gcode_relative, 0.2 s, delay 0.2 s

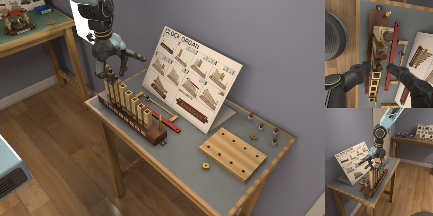R 613 81 201, 12 -1 -99, 99 1 12, 30, tips 0 -27 176, 30 122 159, 0 26 179, -30 124 157. Camera 124 -609 796, 54 49 -68, 67 -74 0

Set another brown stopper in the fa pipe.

G91 G1 X11.6 Y-2.9 Z25.7 A0.0 B0.3 C-6.9 S29.8
M100 (index) 0.0 -1.7 1.4
